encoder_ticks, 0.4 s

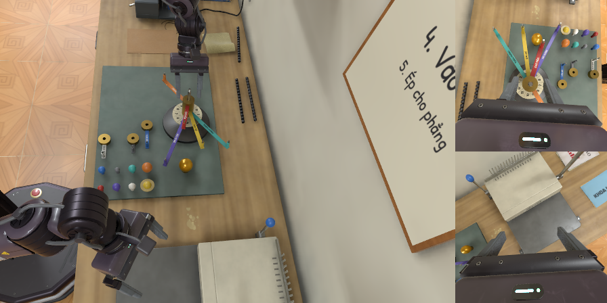R joints 20 6 -21 100 -1 -91 28, 597 -125 281, 47 -5 -88, -10 -99 1, 110. L joints 72 63 -97 64 -52 30 -154, 534 407 175, 18 -46 -87, -94 -35 0, 52. Torso joints 900. Base. Camera 672 -252 984, 3 52 -85, 96 22 16
2274,2122,1805,3187,2034,1016,2372,110,2865,2766,940,2780,1458,2385,300,52,900,0,0,2048

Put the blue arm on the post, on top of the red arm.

2275,2122,1805,3187,2034,1016,2372,110,2872,2923,988,3032,1460,2293,418,52,900,0,0,2048
